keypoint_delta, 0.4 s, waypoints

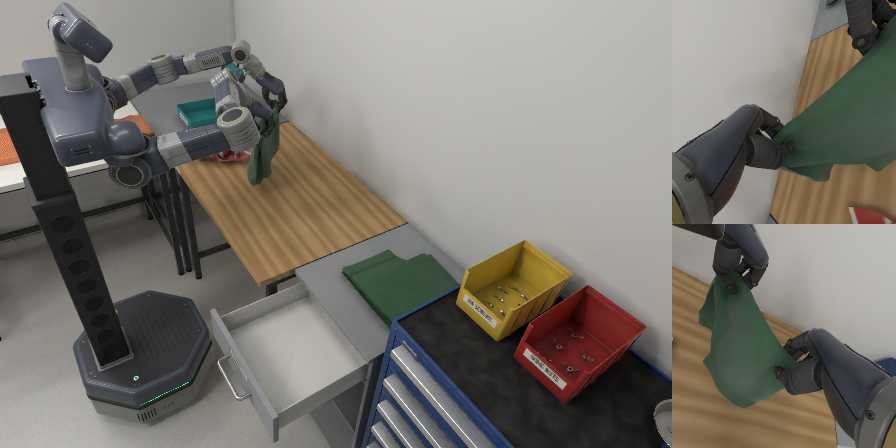R -207 782 1452, -2 99 11, 91 -2 42, 3, tips 20 45 121, 26 64 126, 5 62 125, -13 57 122, -27 57 109. L -177 781 1639, 3 98 20, -98 -1 19, 0, tips 23 -46 121, 22 -63 127, 4 -59 124, -12 -54 122, -27 -56 109. Base. Camera 1857, 5 63 77, 100 -8 0

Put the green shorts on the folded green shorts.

R492491510512500512505499504t500529483i493476490m500488495r500498499l500500500 L517494503516496513507495511t498471483i498528488m500509496r500500500l500500500 B500500500
